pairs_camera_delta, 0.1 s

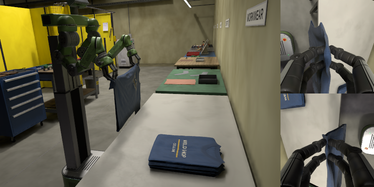R -182 -104 1422, 41 90 15, -87 34 35, 0, tips 19 -8 147, 18 9 148, -18 8 148, -18 -8 148. L -30 -267 1963, 41 90 16, 88 -34 -34, 1, tips 19 8 145, 18 -8 144, -18 -10 145, -18 8 144. Base. Camera 1448, -5 -96 -28

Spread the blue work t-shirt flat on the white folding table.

R: position x=+0 y=+0 z=+0 rotation rx=+0.0 ry=-0.1 rz=+0.0 grip=-1 thumb thumb_x=-1 thumb_y=+26 thumb_z=-16 index index_x=+0 index_y=-39 index_z=-26 middle middle_x=+0 middle_y=-38 middle_z=-26 ring ring_x=+0 ring_y=+38 ring_z=-26 | L: position x=+0 y=+0 z=+0 rotation rx=+0.1 ry=+0.1 rz=+0.0 grip=-1 thumb thumb_x=-1 thumb_y=-20 thumb_z=-11 index index_x=+0 index_y=+28 index_z=-17 middle middle_x=+0 middle_y=+30 middle_z=-18 ring ring_x=+0 ring_y=-28 ring_z=-17 | base forward=+0 left=+0 turn_left=+0.0
